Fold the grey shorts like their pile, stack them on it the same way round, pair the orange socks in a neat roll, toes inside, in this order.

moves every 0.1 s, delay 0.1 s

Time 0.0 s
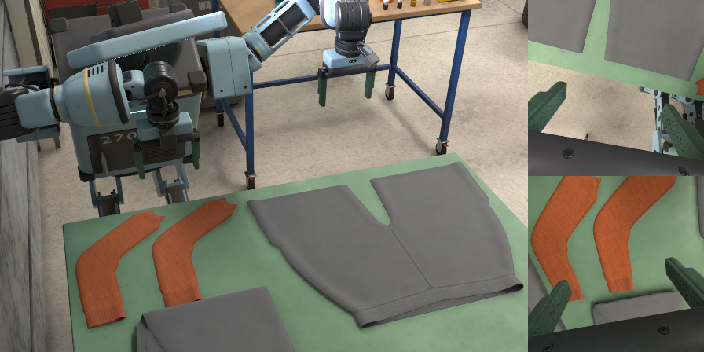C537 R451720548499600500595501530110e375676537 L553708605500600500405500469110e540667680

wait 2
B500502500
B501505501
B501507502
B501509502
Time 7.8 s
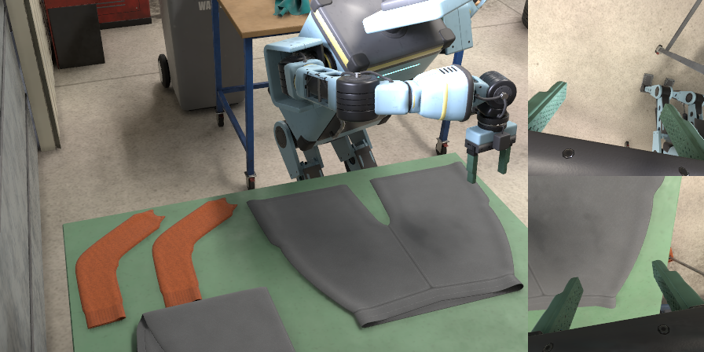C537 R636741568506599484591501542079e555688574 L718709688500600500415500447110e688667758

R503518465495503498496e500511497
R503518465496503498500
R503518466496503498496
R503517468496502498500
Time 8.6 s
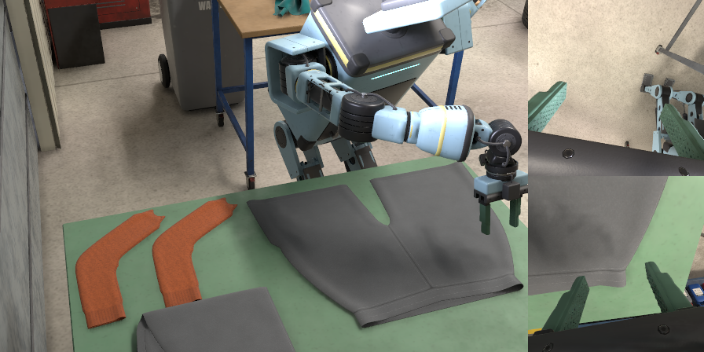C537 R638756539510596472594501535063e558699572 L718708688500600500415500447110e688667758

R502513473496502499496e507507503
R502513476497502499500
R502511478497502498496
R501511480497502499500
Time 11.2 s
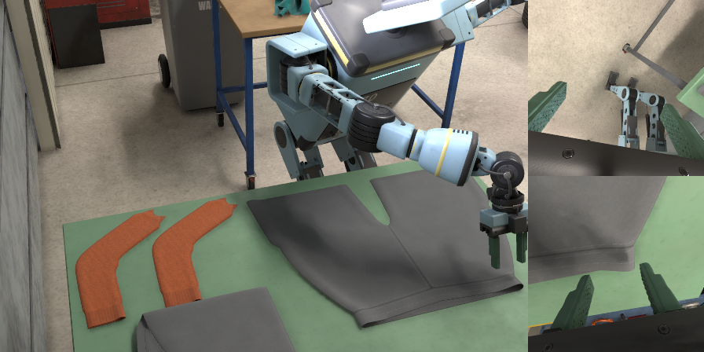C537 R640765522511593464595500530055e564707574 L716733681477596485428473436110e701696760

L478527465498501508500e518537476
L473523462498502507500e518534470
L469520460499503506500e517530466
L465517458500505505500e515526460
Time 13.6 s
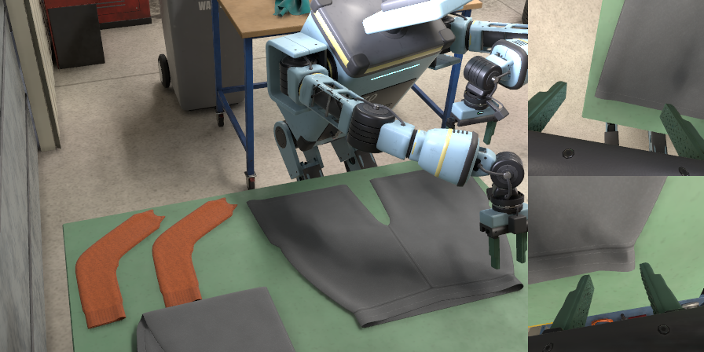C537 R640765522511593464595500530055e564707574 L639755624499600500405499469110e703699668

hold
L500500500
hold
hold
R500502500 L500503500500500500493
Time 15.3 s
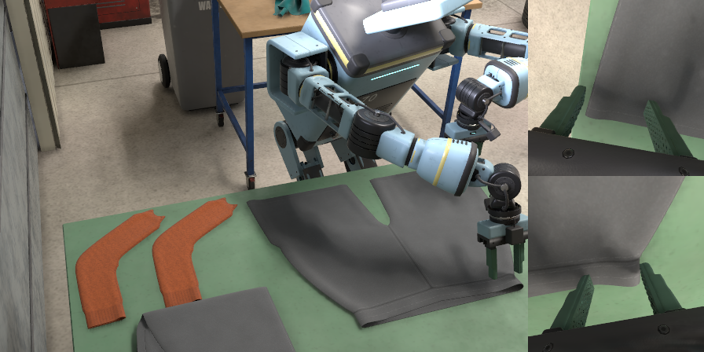C537 R640772521511593464595500530055e565712574 L638771624500600500405500469063e702707666

R500506500 L499511500500500501493
R500505500 L499510499e499503499
R500504500 L500509500500500500500
R500502499
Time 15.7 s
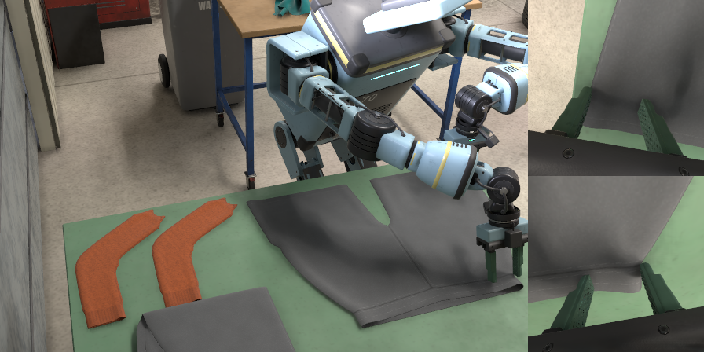C537 R640775521511593464595500530055e565713574 L638775624500600500405500469055e702710665

hold
hold
hold
R500501500 L500502499
R500503500 L500503499
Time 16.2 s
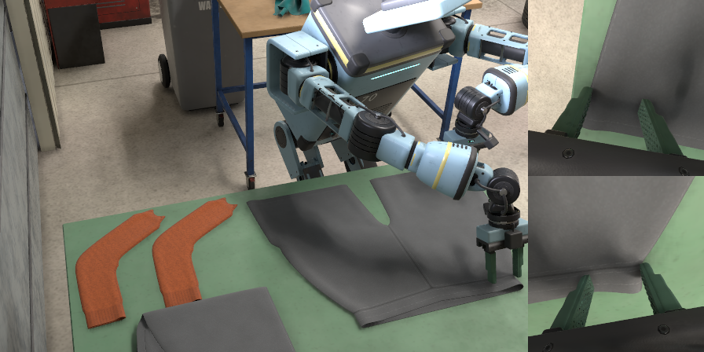C537 R640775521511593464595500530055e565713574 L638776624500600500405500469055e702710665

R500504500 L500503500
R500504500 L500503500
hold
L500501500
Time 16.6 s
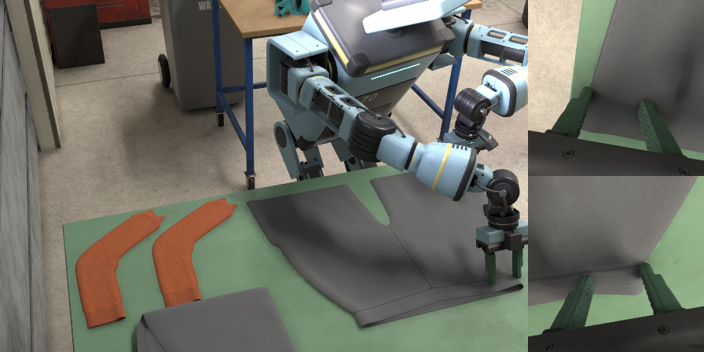C537 R640776521511593464595500530055e565714574 L637777624500600500405500469055e702711665

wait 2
R498502500500500500493 L499501500500500500493
R497502499500500500490 L498502500500500500490
R497502499501500500490 L498502499500500500490
R498502499501499500490 L498501499500500500490
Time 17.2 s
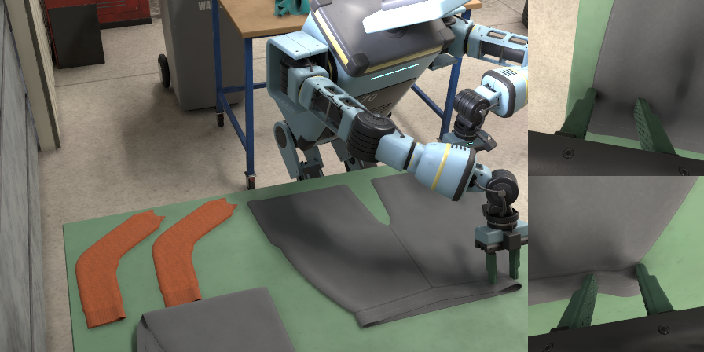C537 R639776521511593464595500530045e565714574 L637778624500600499405500469044e702711665

R497502499500500500490 L498501499
R498502499500500500495 L498501499500500500495
R497502499 L497501499
R497502499500500500494 L498501499501500499494
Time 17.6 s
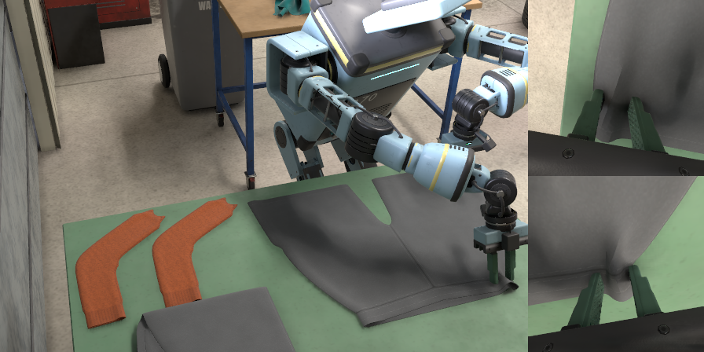C537 R638776521511593464595500531031e564714574 L636778623499600499405499469031e701711664

R497502498 L498501499
R497502498500500500494 L497501499500500500494
R497502498
R497502498500500500494e498497499 L498501500500500500494
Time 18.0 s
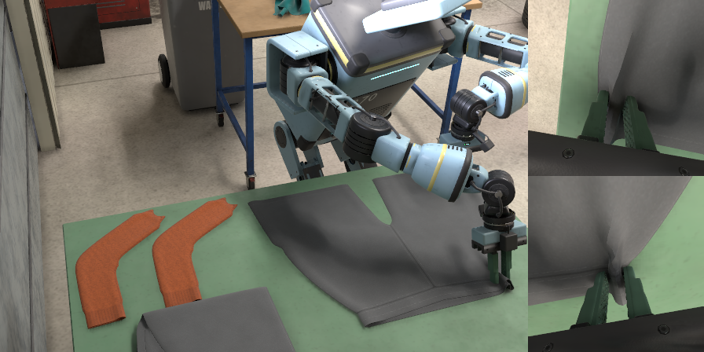C537 R637776520512593464595500531019e562713573 L635778623500600499405500469019e700711663

R497502498 L497501499
R497502498500500500493 L497502499500500500493
R496503498500500500493 L497501499500500500493
R496503498 L497501499501500500495
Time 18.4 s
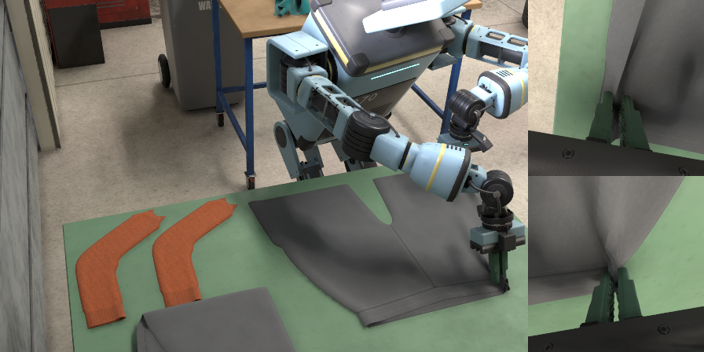C537 R636776520512593464595500531007e561712572 L634778622500600499405500468010e699711662

R496503498 L497502499501500500495
hold
hold
hold
L500502500500501501490
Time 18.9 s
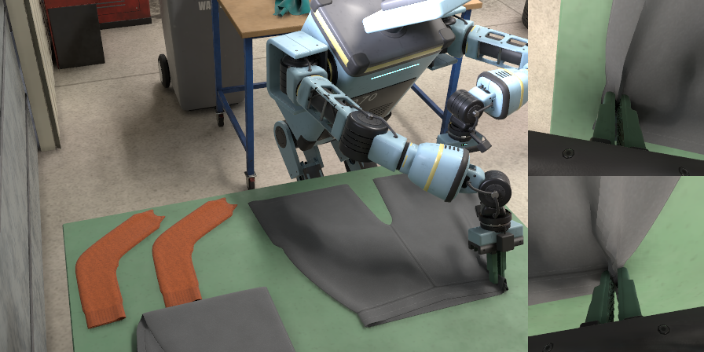C537 R635776520512593464595500531007e560712572 L633778622500600500405500468005e699711661

hold
hold
hold
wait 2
R499500499 L499495500501500500500
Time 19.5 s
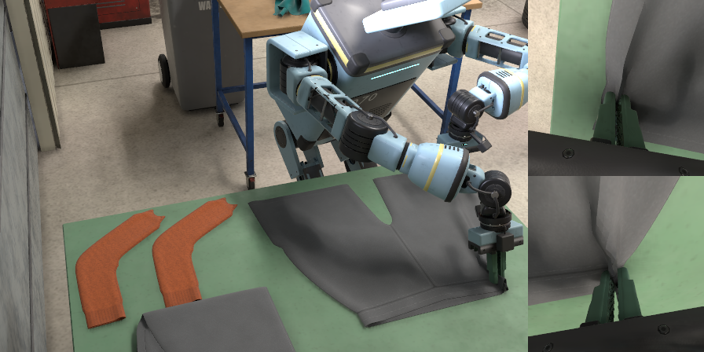C537 R635776520512593464595500531007e560712572 L633778622500600499405499469004e699711661

R499497498499500500500 L499489500502500500500
R499495498 L498485500
R499493499499501500500 L498484499502500500500
R500492500498501500500 L497483499502500501500
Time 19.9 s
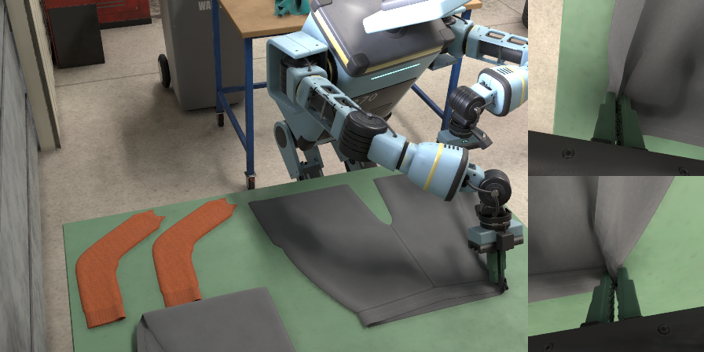C537 R635775519512592464595500531006e559711572 L632774622500600501405500469004e699709661

R500493499498500499500 L496483499502500501500
R499493499 L496483499502500500500e497489497
R499492499499500500500 L496483498502500500500e495487496
R499492500498500500500 L495482498502500501500
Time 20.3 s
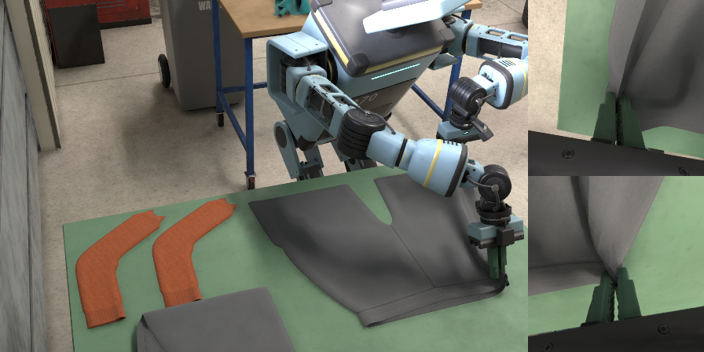C537 R635772519513592462595500531006e558710571 L631766621499600503405500469004e697705660

R499492500498500499500 L494481498502500501500
R498492499499500498500 L493480497503500500500
R498491499 L492479497503500499500
R497491499499500498500 L491478497503500499500
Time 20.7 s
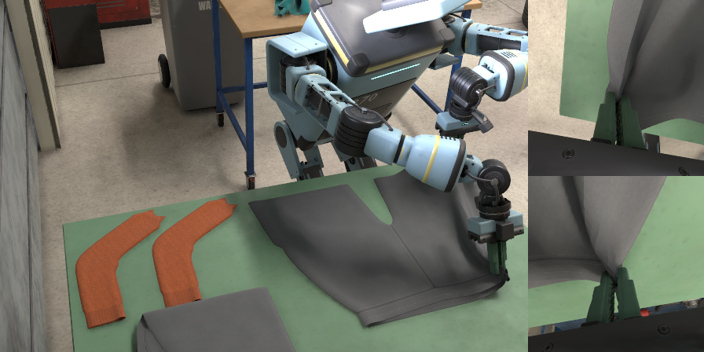C537 R634768519514591460595499531006e556708570 L628758620498600507405500469004e695701657

R497491500499500497500 L490478496503500500500
R496491500499500497500 L489479496503500499500
R496492499499500497500 L489480496503500499500
R497492499 L489481495503500499500
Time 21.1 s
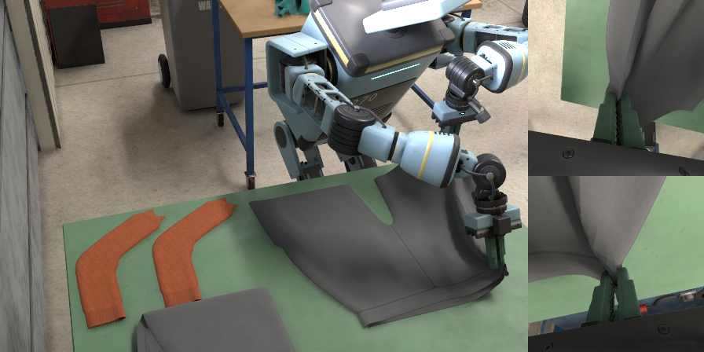C537 R633764519517590459595496530006e552706569 L624748618499599511405503469004e689696654

R497492499500500498500e492493499 L489481495503500499500
R497492500500500497500 L488483496502500499500
R495493499499500497500 L487484496502500499500
R495492499499500498500 L487485496502500499500e484487493
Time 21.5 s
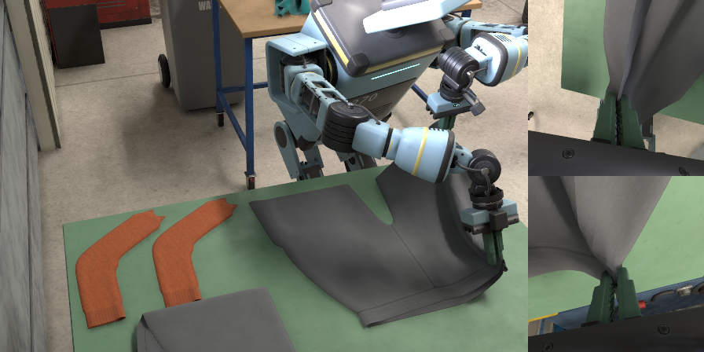C537 R631761519520589459595492531006e548703568 L619740616501599515405505469004e683691650

R496492499499500498500 L487485495502500499500
R495493499499500497500 L486485495502500499500
R495494498500500497500 L485486495502500499500
R495493498500500497500 L485487495502500499500e480486494
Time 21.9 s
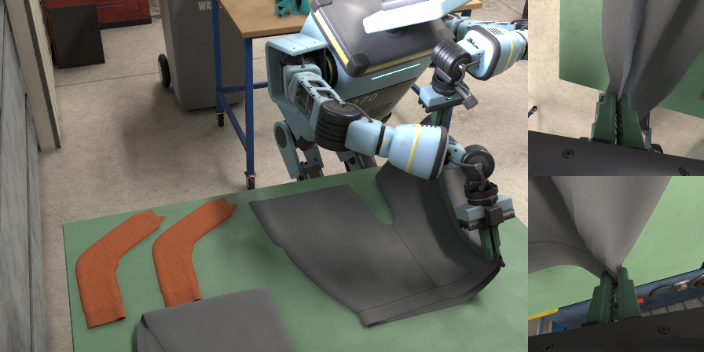C537 R629757519524587458595489531006e543702567 L613733614502598518405508469004e676686646

R494493499 L485487495503500498500e478480497
R494494499499500498500 L484487494e477483496
R493494498499501497500 L483488494502500499500
R493494498500501497500 L483489494502499498500
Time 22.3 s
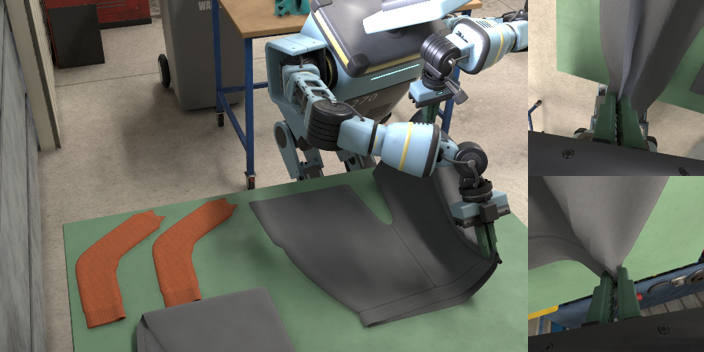C537 R627755518527586457594486531006e539701566 L606727611505598521405511469004e667680644

R494494498500500497500 L484491495
L490494497501500499500
L497498499
L500500500
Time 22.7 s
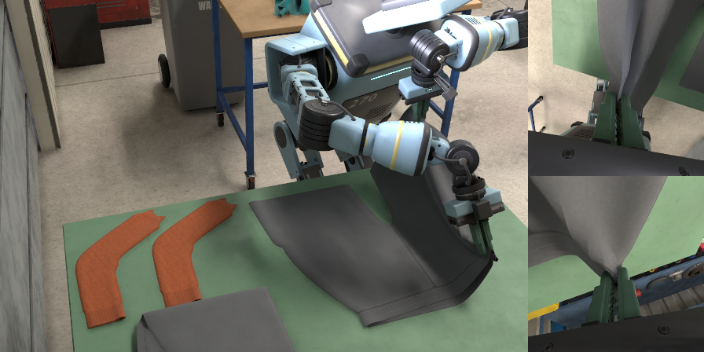C537 R624752517530585457594482530006e535700566 L600724609507597524406514469004e658678642

R500500500
hold
hold
hold
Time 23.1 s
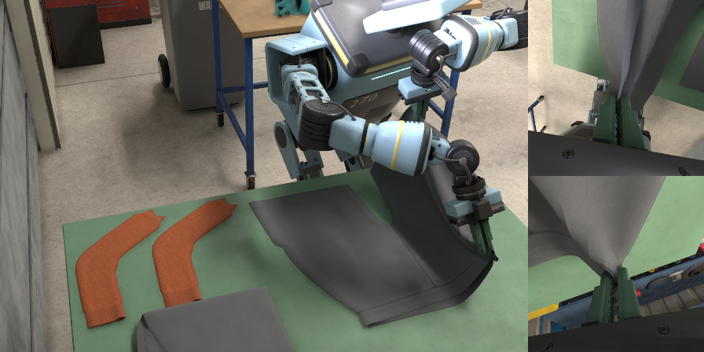C537 R624752517530585457594483530006e535700566 L600724609506597524406514469004e658678641

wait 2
B500498500
B499494500
B497489500
B496483500
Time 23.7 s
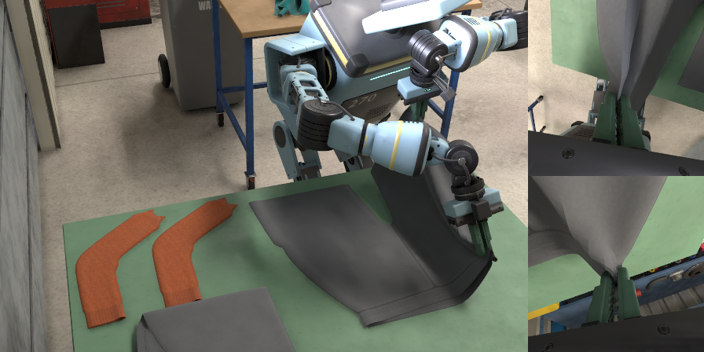C537 R623752517530585457594483530006e534700565 L599724608506597524406514469004e657678641

B495478500
B493473500
B493470500
B492467500
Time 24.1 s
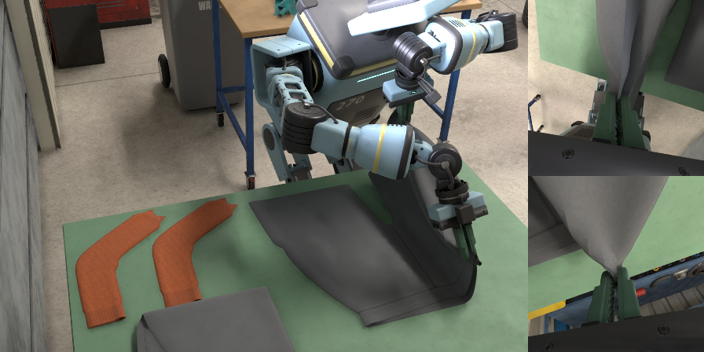C537 R613752513530585457594483530006e525700563 L589724605506597524406514469004e648678638

B492466500
B492465500
B492465500
B492466500
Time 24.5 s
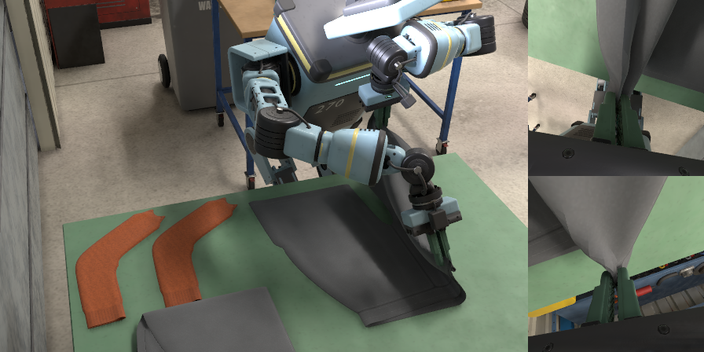C537 R598752509530585457594483530006e510700558 L573724600506597524406514469004e634678633

B492468500
B493471500
B494475500
B495479500
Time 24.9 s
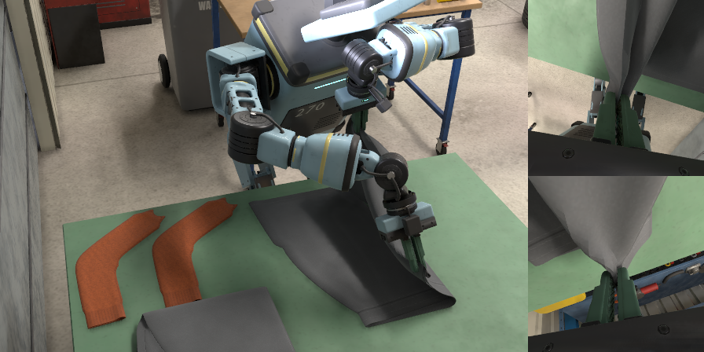C537 R584752504530585457594482530006e496700553 L560724596507597524406514469004e620678629

B496484500
R501500500 B498489500
B499495500
hold
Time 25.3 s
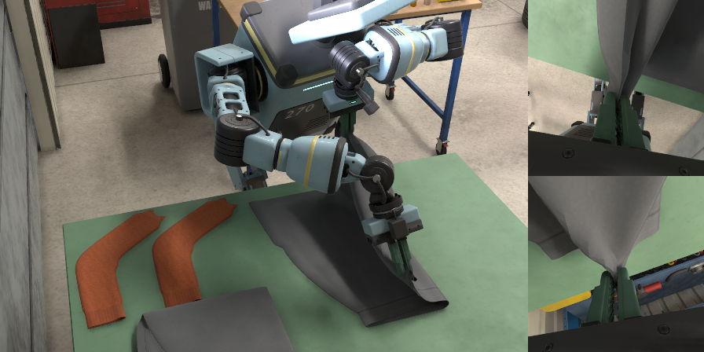C537 R578752502530585457594482530006e489700551 L553724594507597524406514469004e612678626

hold
hold
hold
hold
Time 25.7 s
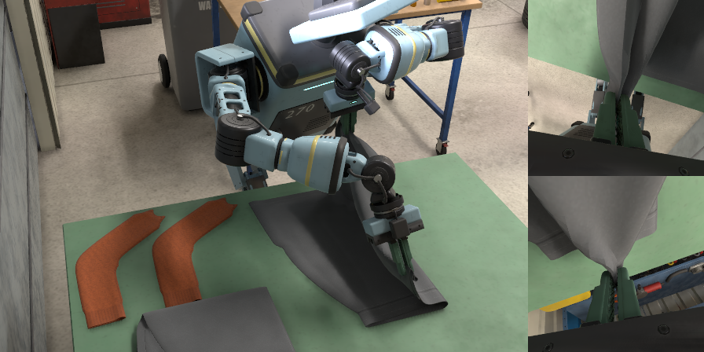C537 R578752502530585457594483530006e489700551 L554724594506597524406514469004e612678627

hold
hold
hold
R500500500
